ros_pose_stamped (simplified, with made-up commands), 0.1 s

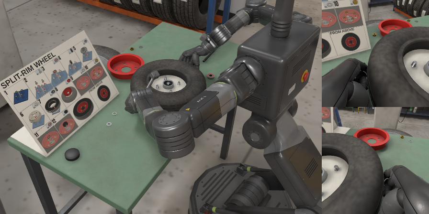R 381 22 47, -11 51 -85, 99 4 -10, 57, tips -2 -1 123, 11 99 124, 6 44 71, -10 41 64, -21 39 58. L 366 299 42, -4 -56 -83, -99 -8 10, 58, tips -1 1 122, 11 -99 124, 6 -43 73, -10 -40 65, -21 -40 58. Base. Camera -351 1027 940, 49 -56 -66, -75 -66 0
right_pose: {position: {x: 0.3815, y: 0.0219, z: 0.0471}, orientation: {x: -0.676, y: -0.684, z: -0.150, w: 0.228}}
right_gripper: {position: 0.0574}
right_thumb: {thumb_x: -0.0018, thumb_y: -0.0011, thumb_z: 0.1225}
right_index: {index_x: 0.0108, index_y: 0.0989, index_z: 0.1244}
right_middle: {middle_x: 0.0064, middle_y: 0.0436, middle_z: 0.0713}
right_ring: {ring_x: -0.0098, ring_y: 0.0406, ring_z: 0.0645}
right_little: {little_x: -0.0210, little_y: 0.0391, little_z: 0.0583}
left_pose: {position: {x: 0.3662, y: 0.2991, z: 0.0417}, orientation: {x: 0.711, y: -0.639, z: 0.179, w: 0.231}}
left_gripper: {position: 0.0575}
left_thumb: {thumb_x: -0.0006, thumb_y: 0.0014, thumb_z: 0.1224}
left_index: {index_x: 0.0108, index_y: -0.0987, index_z: 0.1244}
left_middle: {middle_x: 0.0063, middle_y: -0.0435, middle_z: 0.0729}
left_ring: {ring_x: -0.0099, ring_y: -0.0401, ring_z: 0.0647}
left_little: {little_x: -0.0215, little_y: -0.0398, little_z: 0.0579}
base: {forward: 0.0000, left: 0.0000, turn_left: 0.000}

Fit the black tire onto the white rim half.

right_pose: {position: {x: 0.3768, y: 0.0334, z: 0.0482}, orientation: {x: -0.668, y: -0.689, z: -0.152, w: 0.235}}
right_gripper: {position: 0.0585}
right_thumb: {thumb_x: 0.0152, thumb_y: -0.0034, thumb_z: 0.1248}
right_index: {index_x: 0.0152, index_y: 0.0965, index_z: 0.1255}
right_middle: {middle_x: 0.0064, middle_y: 0.0438, middle_z: 0.0717}
right_ring: {ring_x: -0.0099, ring_y: 0.0406, ring_z: 0.0646}
right_little: {little_x: -0.0207, little_y: 0.0393, little_z: 0.0577}
left_pose: {position: {x: 0.3650, y: 0.2852, z: 0.0429}, orientation: {x: 0.705, y: -0.645, z: 0.182, w: 0.233}}
left_gripper: {position: 0.0563}
left_thumb: {thumb_x: 0.0142, thumb_y: 0.0008, thumb_z: 0.1243}
left_index: {index_x: 0.0147, index_y: -0.0953, index_z: 0.1253}
left_middle: {middle_x: 0.0063, middle_y: -0.0435, middle_z: 0.0733}
left_ring: {ring_x: -0.0099, ring_y: -0.0400, ring_z: 0.0647}
left_little: {little_x: -0.0212, little_y: -0.0398, little_z: 0.0574}
base: {forward: -0.0002, left: -0.0001, turn_left: 0.000}
